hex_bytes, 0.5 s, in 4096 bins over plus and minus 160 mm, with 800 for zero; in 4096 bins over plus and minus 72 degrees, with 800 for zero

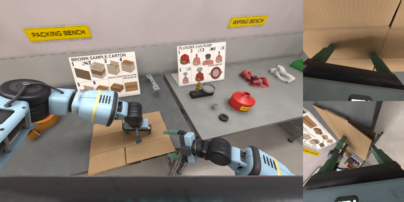R 78 527 245, -78 51 36, 18 73 -66, 100. L -72 570 333, 0 98 17, -100 -1 1, 110. Base. Head 0 45. Camera 596, 0 71 71, 100 0 0

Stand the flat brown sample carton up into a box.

7A764A7858077FA7FC41480380881A7E5804807000800800800800800
